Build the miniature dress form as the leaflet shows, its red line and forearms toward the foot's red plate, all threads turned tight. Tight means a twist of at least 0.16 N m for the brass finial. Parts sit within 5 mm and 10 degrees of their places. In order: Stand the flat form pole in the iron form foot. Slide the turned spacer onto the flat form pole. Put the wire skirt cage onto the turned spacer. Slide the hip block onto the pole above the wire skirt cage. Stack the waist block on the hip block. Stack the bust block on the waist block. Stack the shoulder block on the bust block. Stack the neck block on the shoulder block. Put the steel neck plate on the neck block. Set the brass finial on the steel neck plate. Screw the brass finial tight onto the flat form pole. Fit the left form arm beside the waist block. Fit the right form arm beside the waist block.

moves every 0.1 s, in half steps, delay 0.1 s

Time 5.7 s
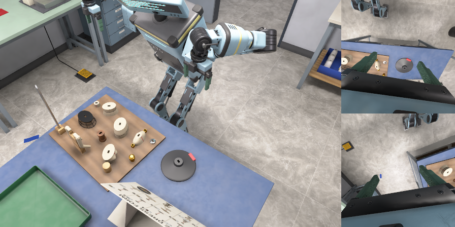C550 R394697576500600501571501429110e400651651 L528694454499600500571500429110e600658477

hold
B500501502
B501504506
B501509511
B501513517
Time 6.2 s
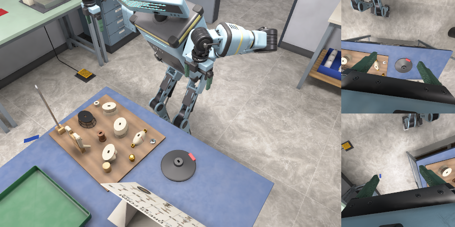C550 R394698574500600501571501430110e400651650 L530694453500600500572500430110e601658477

B502518523
B503522529
B503525533
B503528538
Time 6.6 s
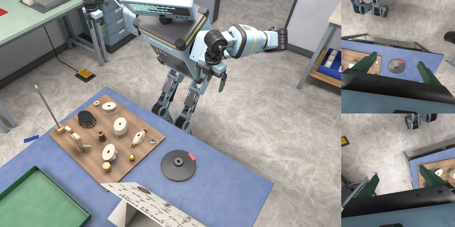C550 R400698559500600501576501435110e400651637 L544694449500600500577500436110e612658478

B503531541
B503533545
B503535547
B503537549
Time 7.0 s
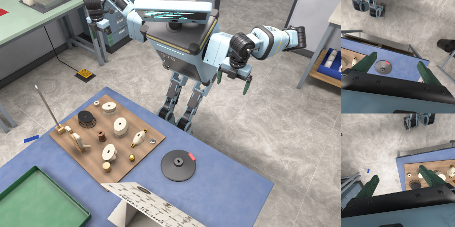C550 R412697535500600501584501446110e402651613 L569694444499600500584500446110e632658481

B503539551
B503539552
B503538551
B503538551
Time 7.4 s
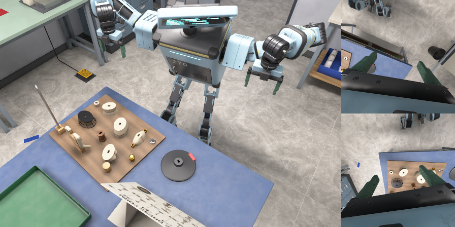C550 R431697508500600501591501459110e409651584 L600694442499600500591500459110e656658488

B503537549
B504535547
B504533545
B503531541
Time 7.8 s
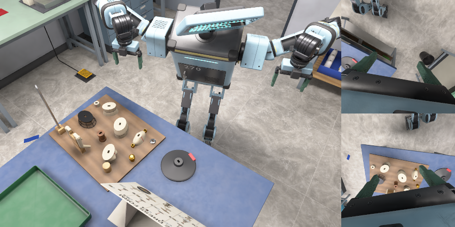C550 R452697486499600501596501473110e419651557 L629694445499600500596501473110e678658499

B502528537
B502524533
B502521528
B502517523
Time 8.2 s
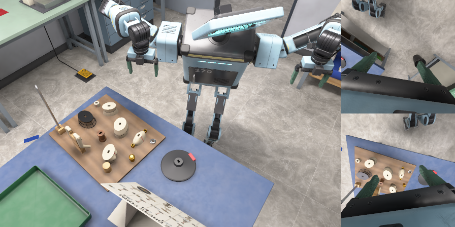C550 R470697471499600501599501483110e430651538 L650694450499600500599501484110e694658509

B502513517
B501508511
B501504505
hold
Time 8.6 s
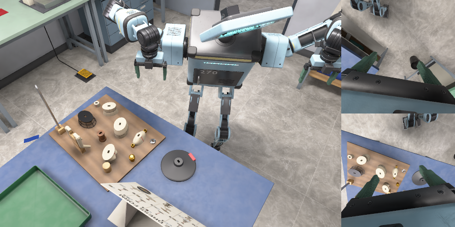C550 R478697465499600501599501488110e436651529 L659694452499600500599501488110e701658515

hold
hold
hold
R481506498496504500460
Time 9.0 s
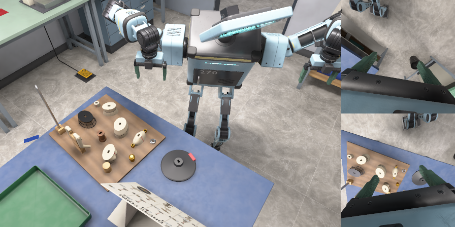C550 R477698465499600501599501488110e436651529 L659694452500600500599500488110e701658515

R454514494492506502460
R423524490488510502460
R401530488483514502460
R391534489479516504466
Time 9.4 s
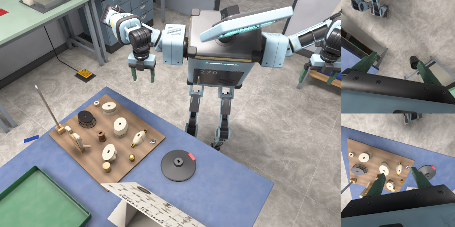C550 R466701464499600493598500482065e431659532 L659694452500600500599500488110e701658515

R386534489479518507500
R402528490483516506500
R427522490489510506500
R444518491492508506500e493594477 Le500500500
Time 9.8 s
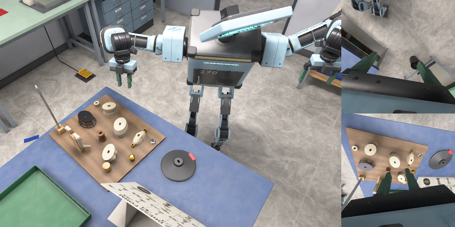C550 R445708461495598480596499471038e421688534 L659694452499600500599500488110e701658515

R447518494490508507500e497570490 Le501500502
R438518494489510506500e502556504
R410526490486514507500e505562518
R383534486480516508500e508564529
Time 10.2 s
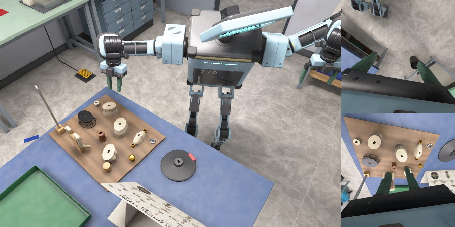C550 R432712460490596473594500465038e420705532 L659694452499600500599500488110e701658515

R371538486479518511500e509550536
R369536486480520513500e510542528
R369534486478520514500e511540521
R369536486478520514500e511538517
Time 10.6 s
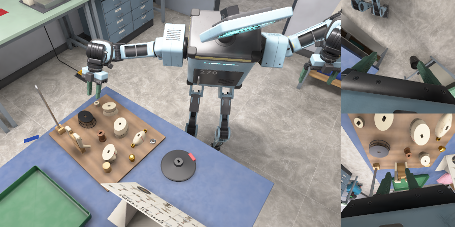C550 R405720457479590462588500452038e422716538 L659694452500600500599500488110e701658515

R367536487479520515500e509530509
R369534486481518515500
R379530488481518515500
R393528490483516515500
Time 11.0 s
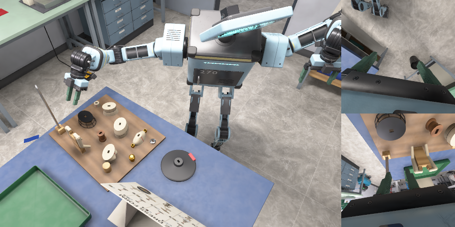C550 R377728454466581453580500441038e424722540 L659694452500600500599500488110e701658515

R419520492488512511500
R445512494490508507500
R473504496
hold
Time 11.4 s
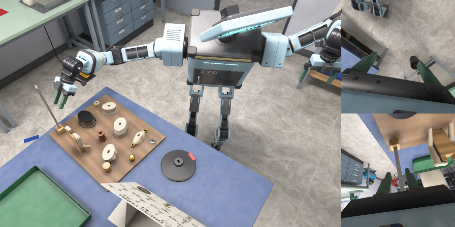C550 R363732453457575450576500435038e424723540 L659694452500600500599500488110e701658515

hold
hold
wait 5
R494516492
R486534482
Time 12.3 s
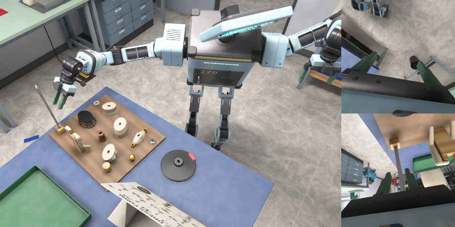C550 R362733453456575450575500434038e424723539 L659694452500600500599500488110e701658515

R479548473
R477552469501502502500e495490482
R479550473
R481540476
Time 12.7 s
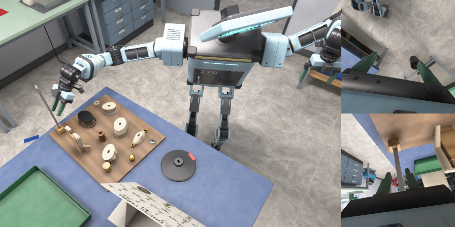C550 R358742448456575450575501434038e423721537 L659694452500600500599500488110e701658515

R484534481
R485528485
R491518491
hold
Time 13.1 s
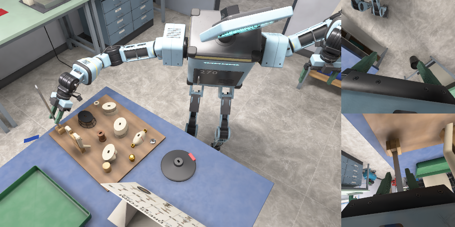C550 R355750443456575451575501434038e422717534 L659694452500600500599500488110e701658515

hold
R501500502500500500462
hold
hold
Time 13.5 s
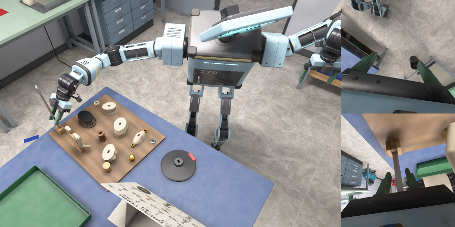C550 R354750443456575450575501434033e422717533 L659694452500600500599500488110e701658515

hold
hold
hold
hold
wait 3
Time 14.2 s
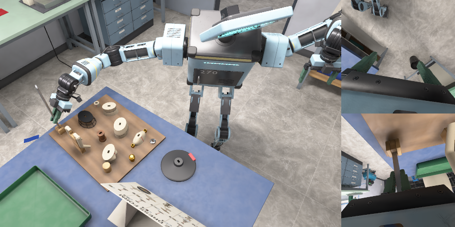C550 R355750443456575450575500434014e422717533 L659694452500600500599500488110e701658515

R498500501
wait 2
R498486501
R498470501
R499456498
R500452500
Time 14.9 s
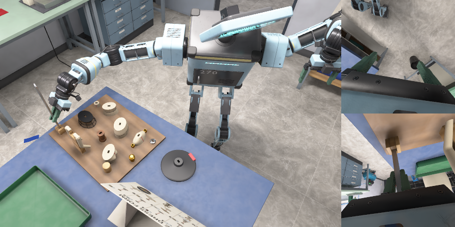C550 R354747443456575450575500434014e422716533 L659694452500600500599500488110e701658515

R502444499
R502444499
R501452497
R502460499
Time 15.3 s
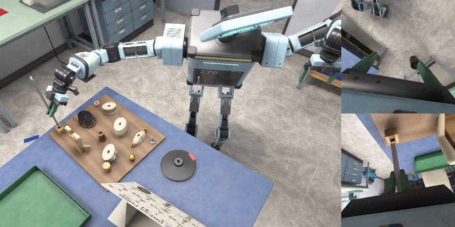C550 R354736443455575451575501434014e421711533 L659694452500600500599500488110e701658515

R502476499
R500490500
hold
hold
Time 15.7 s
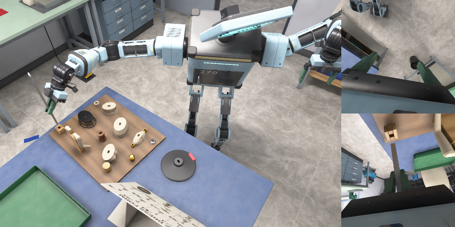C550 R354732443456575451575501434014e421708532 L659694452500600500599500488110e701658515

B501499500
B508495500
B521488500
B534481501
B540478501
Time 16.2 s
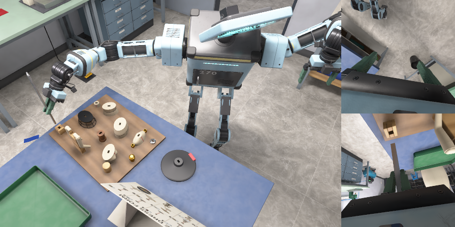C550 R352731440455574450575501434014e418708529 L657694450499600499599501488110e698658512

B537479501
B527485501
B512493500
hold
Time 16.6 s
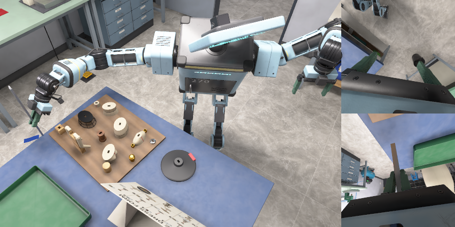C550 R341733424456575451575501434014e408707514 L645694434500600500599500488110e688658498

hold
hold
hold
hold
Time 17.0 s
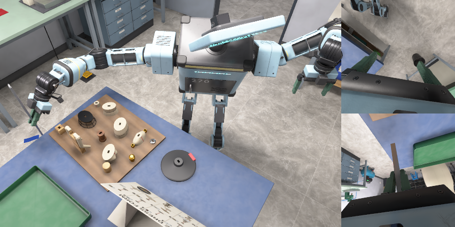C550 R342732425456575450575501434014e408708514 L646694435500600499599500488110e688658498

hold
hold
hold
hold
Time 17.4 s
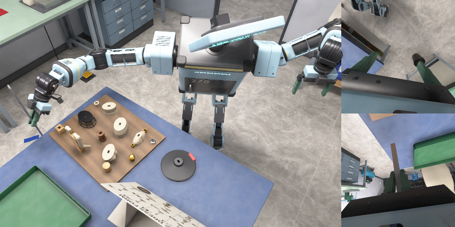C550 R341732425456575450575501434014e408708514 L646694435500600500599500488110e688658497

R515496490503508492500 L486506491496508500500
R531494482505518484500 L471514483494516501500
R545488474507526478500 L458520475492522502500
R554490470509530473500 L450524469488526504500
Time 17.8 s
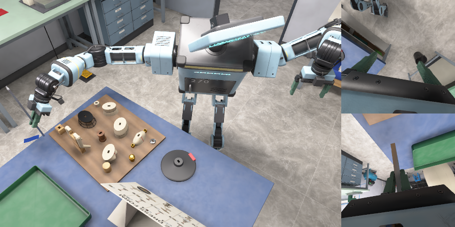C550 R344732423457578455571498429014e407699513 L643695433499600497598500483110e688658496

R563490461508532467500 L441526465487530505500
R580488450505540457500 L421534455483538506500
R595484440502546452500 L403540447480548510500
R602482436497548450500 L396544443480552513500
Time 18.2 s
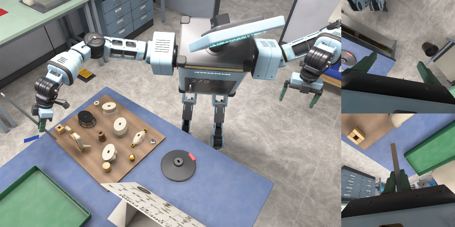C550 R357730415468590469547487413014e411677500 L629701425495599489592500461110e685654488

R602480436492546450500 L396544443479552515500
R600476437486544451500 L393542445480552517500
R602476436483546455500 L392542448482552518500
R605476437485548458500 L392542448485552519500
